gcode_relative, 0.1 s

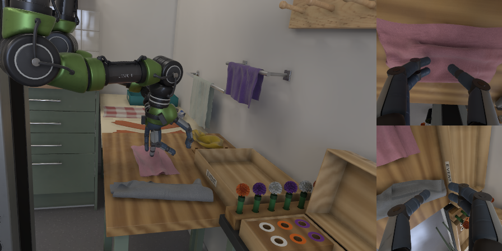R 404 -86 137, 54 0 -84, 84 -9 54, 35, tips 0 -27 146, 12 26 146, -12 25 146. L 347 133 38, 1 0 -100, 4 -100 1, 33, tips 0 26 146, 12 -25 146, -12 -25 146. Camera 199 -919 455, 25 93 -28, 97 -23 10

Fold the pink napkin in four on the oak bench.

T1 G91 G1 X0.0 Y0.0 Z0.0 A0.0 B0.0 C0.0 S35.2
T2 G91 G1 X0.3 Y-0.1 Z0.3 A0.1 B-0.3 C-2.7 S33.7
